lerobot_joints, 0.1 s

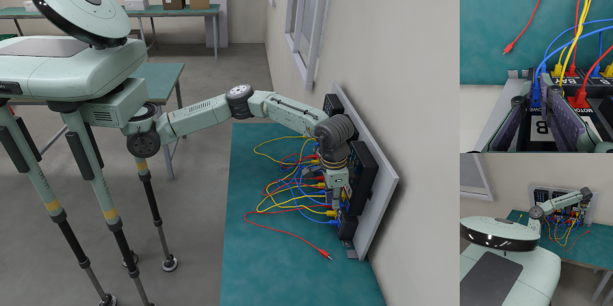R joints -24 107 88 71 -95 -91 -56, 864 -131 158, 20 3 -98, -14 99 0, 11. Torso joints 620. Base. Camera 673 -767 777, -15 79 -59, 99 17 -2
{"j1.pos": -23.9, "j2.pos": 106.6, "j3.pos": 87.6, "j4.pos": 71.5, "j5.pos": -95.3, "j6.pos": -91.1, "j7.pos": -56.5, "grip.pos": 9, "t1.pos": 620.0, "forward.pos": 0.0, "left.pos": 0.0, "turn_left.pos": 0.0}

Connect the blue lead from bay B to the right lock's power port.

{"j1.pos": -22.6, "j2.pos": 106.2, "j3.pos": 87.9, "j4.pos": 68.7, "j5.pos": -94.5, "j6.pos": -90.9, "j7.pos": -54.8, "grip.pos": 0, "t1.pos": 620.0, "forward.pos": -0.1, "left.pos": 0.0, "turn_left.pos": 0.0}
